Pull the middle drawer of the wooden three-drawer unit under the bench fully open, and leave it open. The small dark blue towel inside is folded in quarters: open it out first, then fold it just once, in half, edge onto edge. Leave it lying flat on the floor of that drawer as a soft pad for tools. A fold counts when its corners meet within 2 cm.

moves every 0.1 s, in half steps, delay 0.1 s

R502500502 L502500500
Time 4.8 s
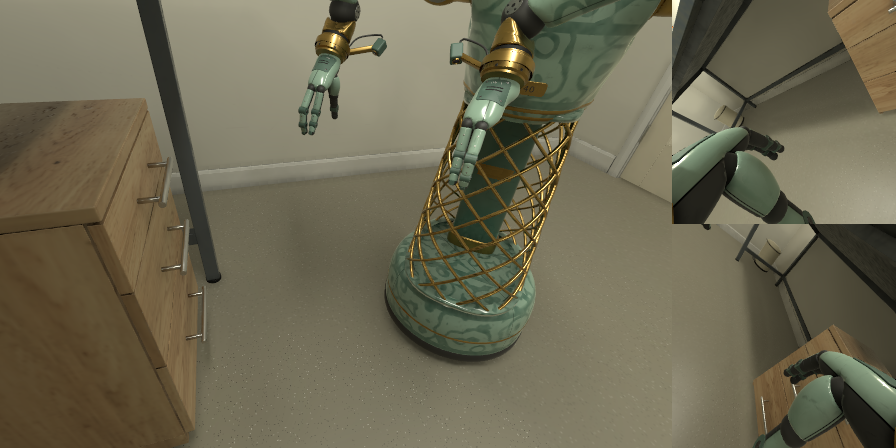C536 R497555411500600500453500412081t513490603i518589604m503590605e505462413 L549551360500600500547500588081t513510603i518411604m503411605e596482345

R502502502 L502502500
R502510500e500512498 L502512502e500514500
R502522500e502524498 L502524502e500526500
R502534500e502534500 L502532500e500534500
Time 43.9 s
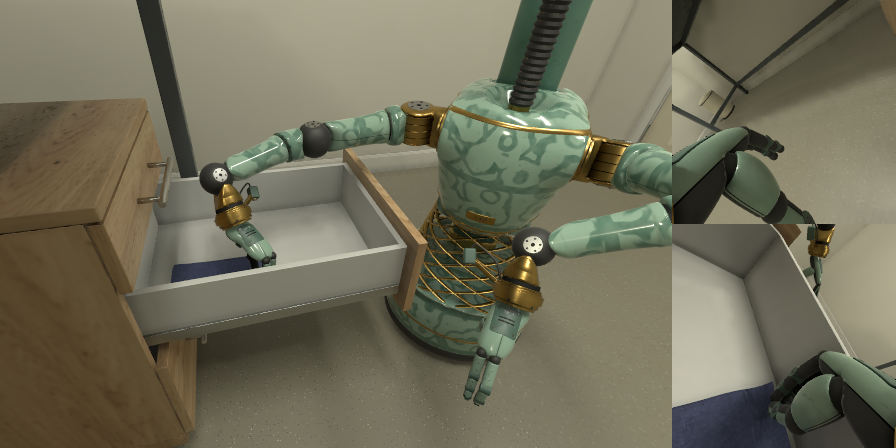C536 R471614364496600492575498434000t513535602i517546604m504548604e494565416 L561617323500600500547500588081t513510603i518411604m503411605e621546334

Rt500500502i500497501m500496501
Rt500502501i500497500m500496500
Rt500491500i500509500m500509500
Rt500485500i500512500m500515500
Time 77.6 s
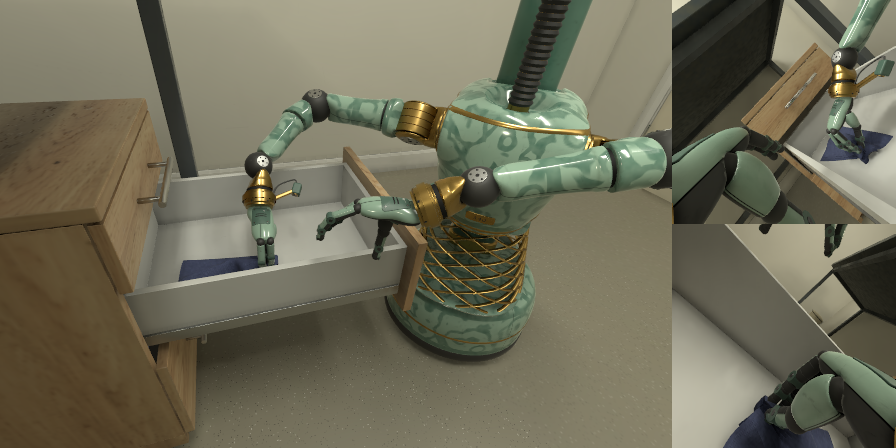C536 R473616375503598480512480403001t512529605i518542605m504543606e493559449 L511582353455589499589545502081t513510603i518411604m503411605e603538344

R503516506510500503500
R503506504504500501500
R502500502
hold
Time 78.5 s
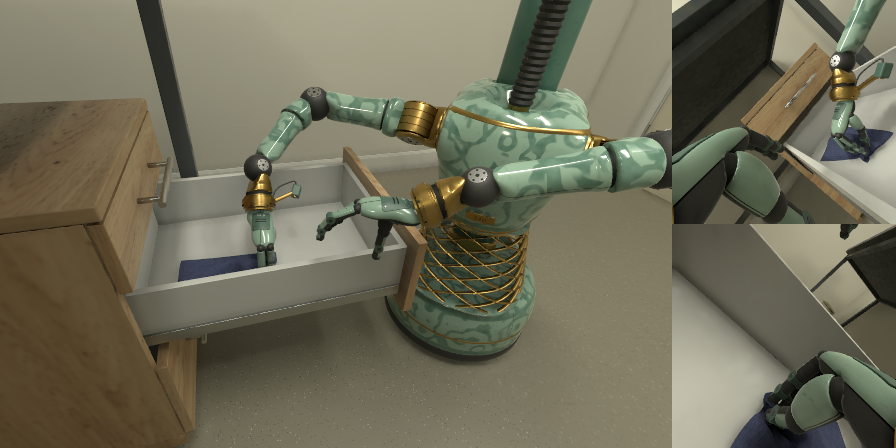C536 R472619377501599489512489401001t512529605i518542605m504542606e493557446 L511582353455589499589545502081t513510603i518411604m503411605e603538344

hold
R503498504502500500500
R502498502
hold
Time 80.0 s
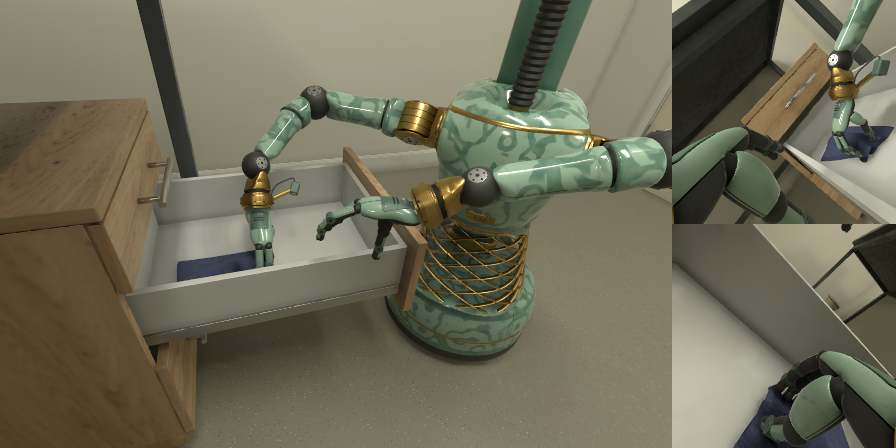C536 R471619378501600494512493401028t513519604i518560605m504560605e493557446 L511582353455589499589545502081t513510603i518411604m503411605e603538344

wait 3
R504496501
hold
R504490497
R505482493
R507478489502502502500
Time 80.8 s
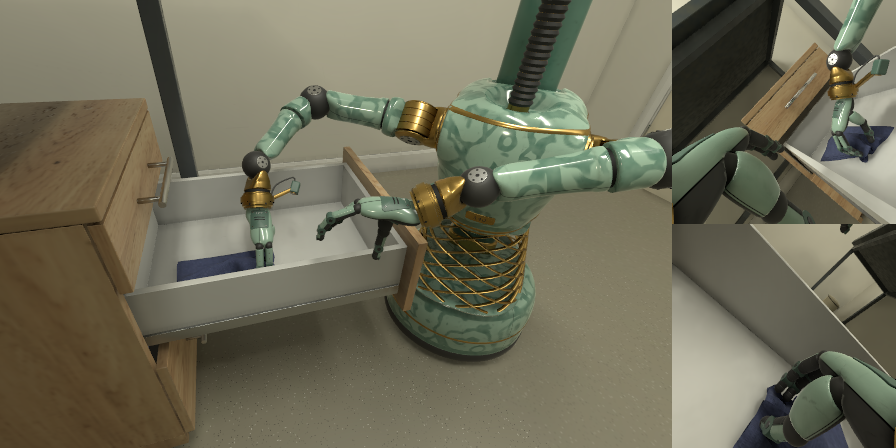C536 R472618378501600493512493401028t513519604i518560605m504560605e493556446 L511582353455589499589545502081t513510603i518411604m503411605e603538344

R506476487504508501500
R506476487506510501500
R505480489506510501500e498490488
R505488493504508501500e499496494
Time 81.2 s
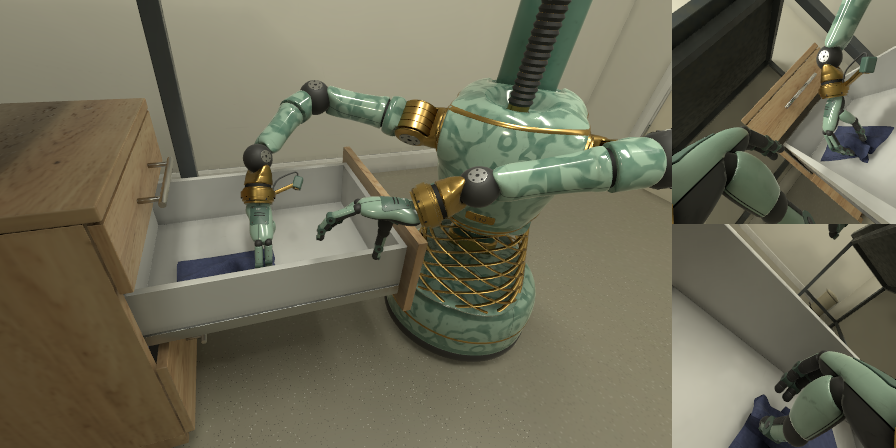C536 R472614375500600497507497400028t513519604i518560605m504560605e493553445 L511582353455589499589545502081t513510603i518411604m503411605e603538344

Re499498496
hold
hold
R496498503500486500500t500497500i500503500m500503500
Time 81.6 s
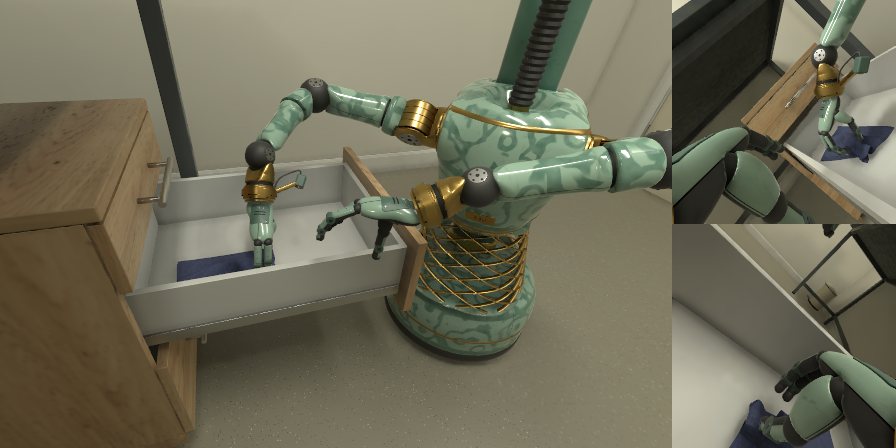C536 R473612374500600499504499400028t513519604i518560605m504560605e493552444 L511582353455589499589545502081t513510603i518411604m503411605e603538344

R490498503500472500500
R488496504500468500500m500502500
R488496502500468500500
R488496502498468500500
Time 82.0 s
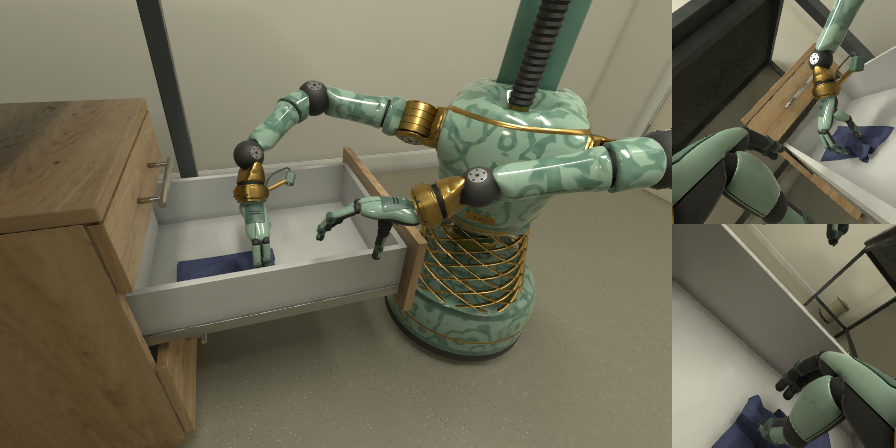C536 R470612375500600499520499402033t513517604i518563605m504563605e492553440 L511582353455589499589545502081t513510603i518411604m503411605e603538344

R488496502498468500500
R488496502500468500500
R490496501500468500500
R490496501500468502500
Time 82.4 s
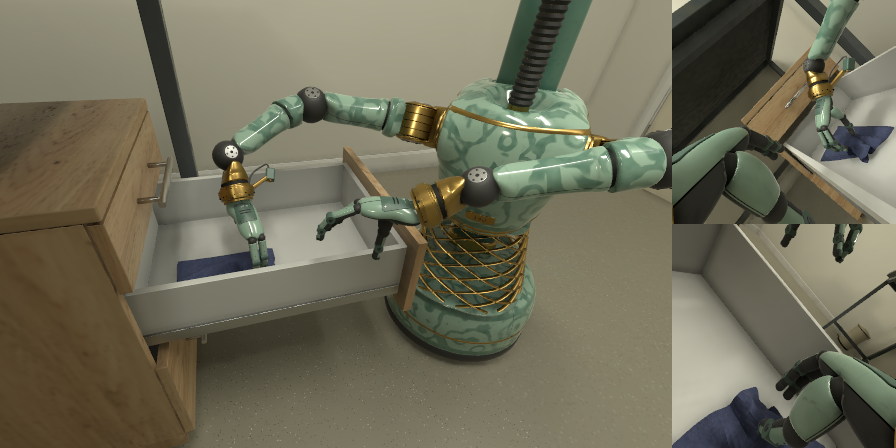C536 R467611375501600498544498410034t513516604i518563605m504563605e491554431 L511582353455589499589545502081t513510603i518411604m503411605e603538344

R488496502500468502500
R490496503500472500500
R496498503500482500500e523552422
R502498502e518536453
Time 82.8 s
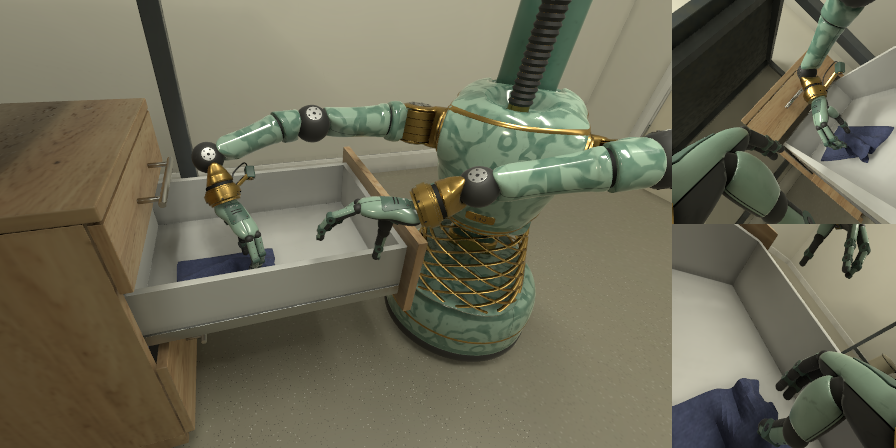C536 R464611375502600498564498423034t513516604i518563605m504563605e493560417 L511582353455589499589545502081t513510603i518411604m503411605e603538344

R505498503
hold
hold
hold
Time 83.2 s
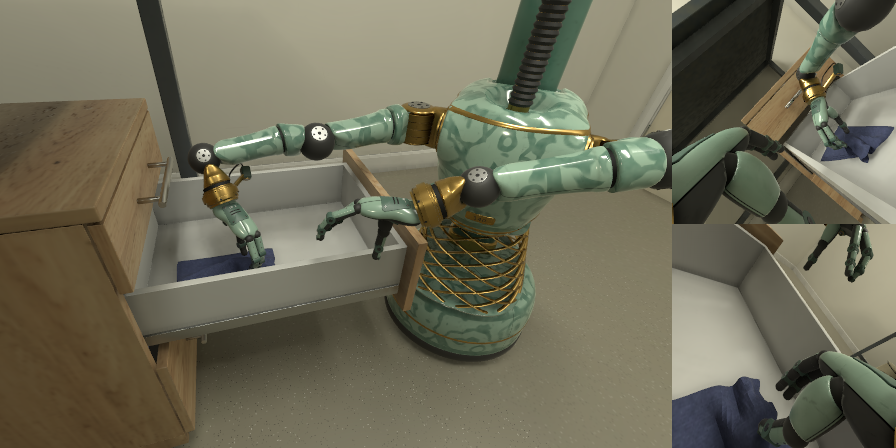C536 R464611375502600498566498425034t513516604i518563605m504563605e495565411 L511582353455589499589545502081t513510603i518411604m503411605e603538344

hold
R501498506503506504500e485472536
R510502511503512504500
R524504513500512500500
R526506512500512500500
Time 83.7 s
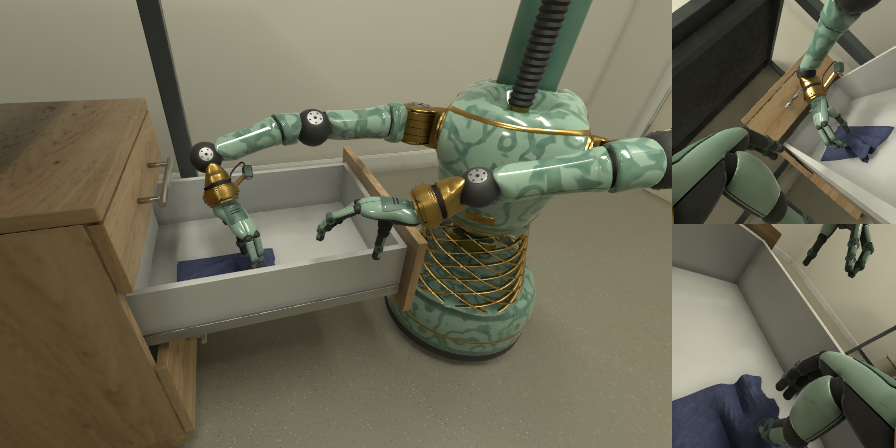C536 R464611376500600500562500422034t513516604i518563605m504563605e493558420 L511582353455589499589545502081t513510603i518411604m503411605e603538344

R524508513502516502500
R531510520502524502500e499482561
R535514519502526502500
R530520512502518502500
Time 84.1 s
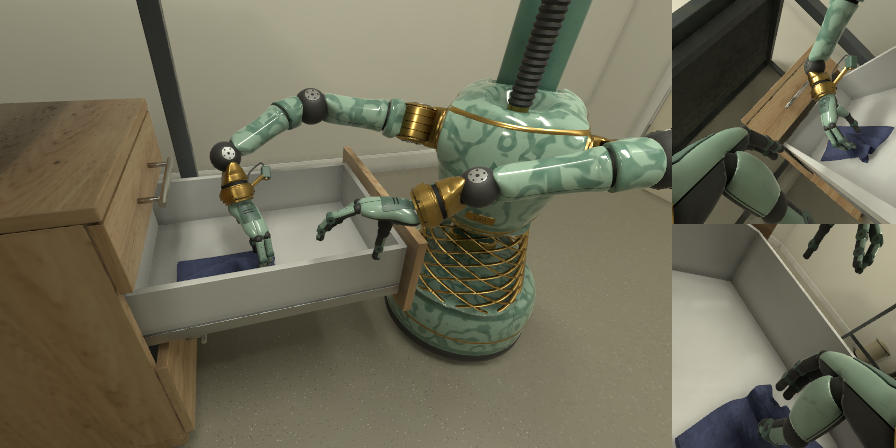C536 R469613379499600501551501414034t513516604i518563605m504563605e492553434 L511582353455589499589545502081t513510603i518411604m503411605e603538344

R519524503502510502500
R510524499
R506522497
R505516495
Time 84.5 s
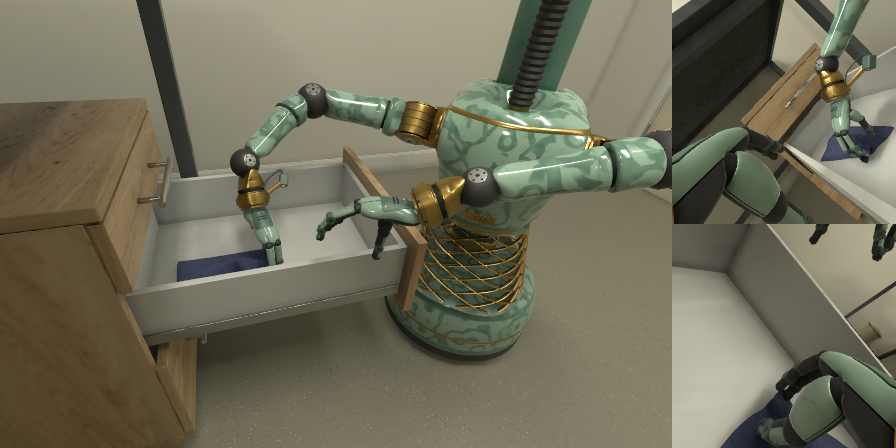C536 R473619380498600502542503409034t513516604i518563605m504563605e492554439 L511582353455589499589545502081t513510603i518411604m503411605e603538344

R503510495
hold
R502500502
hold
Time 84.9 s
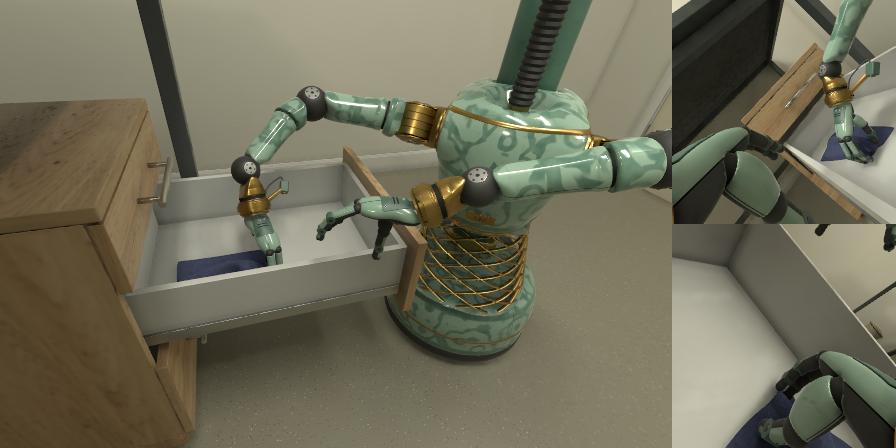C536 R474621379498600502543503410034t513516604i518563605m504562605e492555437 L511582353455589499589545502081t513510603i518411604m503411605e603538344

hold
hold
R502502502
hold
Rt500499501
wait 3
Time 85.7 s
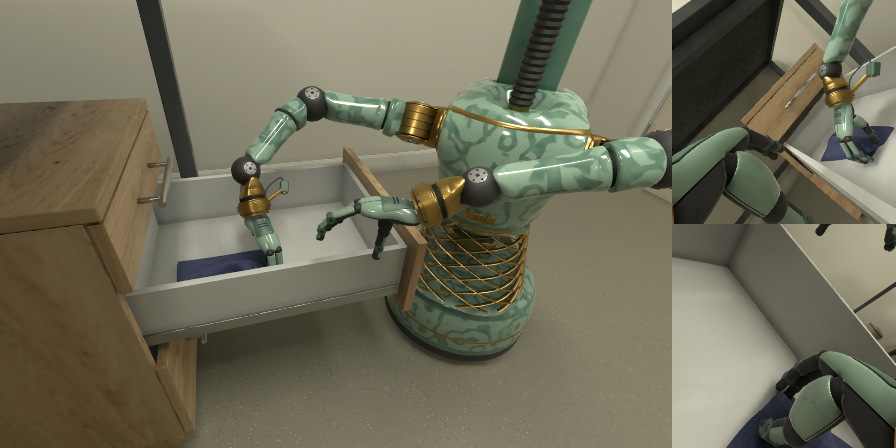C536 R474621379498600502543503410034t513516605i518563605m504562605e492555437 L511582353455589499589545502081t513510603i518411604m503411605e603538344

R502502500t500493500i500506501m500508501
R504502497t500485499i500512500m500516500
R504502497t500483499m499517500
R503502495t500486499m500515500
R505502495t500497500m500510500
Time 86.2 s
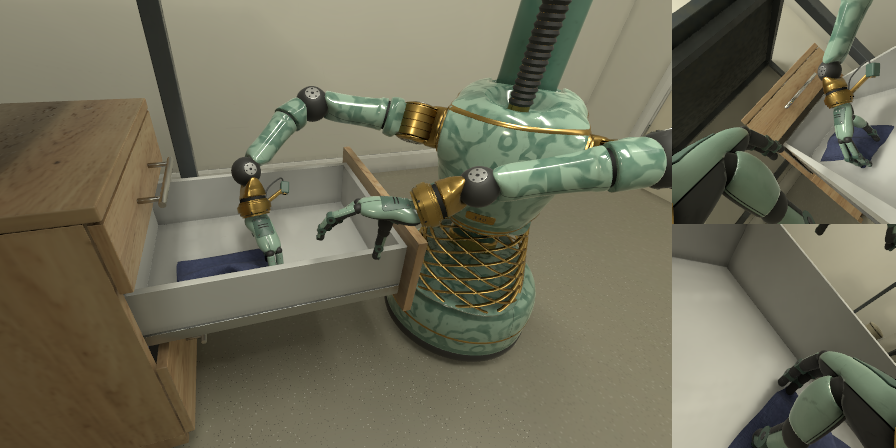C536 R474622379499600502543503410056t513504605i518573605m503573605e492555437 L511582353455589499589545502081t513510603i518411604m503411605e603538344

R505504495i500499500m500506500
R503504495t500508501i499495501m500497501
R503502495t500512500i499492500m500493500
R505504493t501514500i500491500m500493501
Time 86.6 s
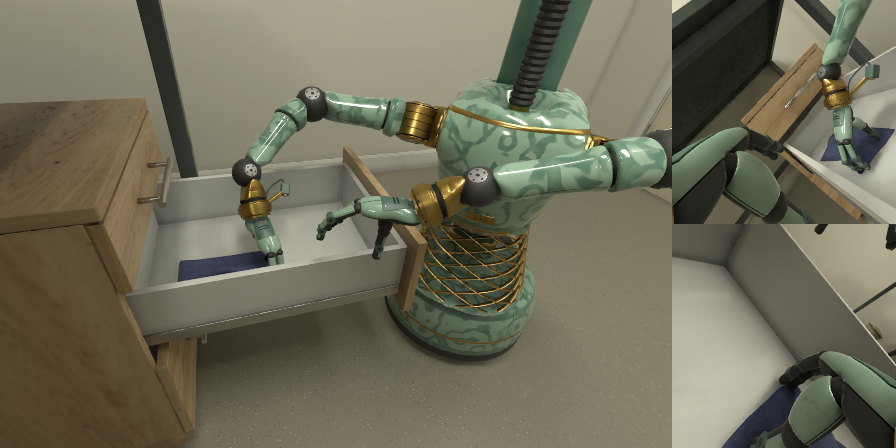C536 R474622377499600502543502410062t513502605i518573605m503579604e491555436 L511582353455589499589545502081t513510603i518411604m503411605e603538344

R503504495m500494500
R502504498i500495500m500493501
R502504500m500494501
Ri500497500m500494501
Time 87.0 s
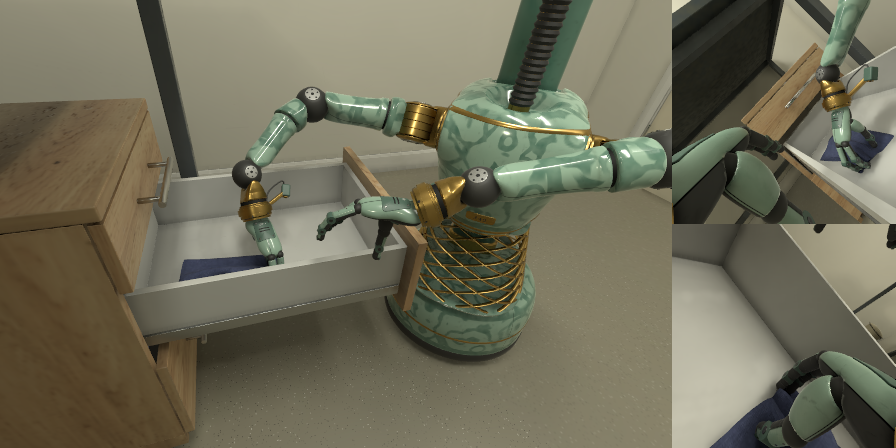C536 R475622376499600502543502410042t513514605i518564605m503572604e491555435 L511582353455589499589545502081t513510603i518411604m503411605e603538344

R502504502t499501500
Rm500496500
Ri500499500
R500494500500500500500m500497500
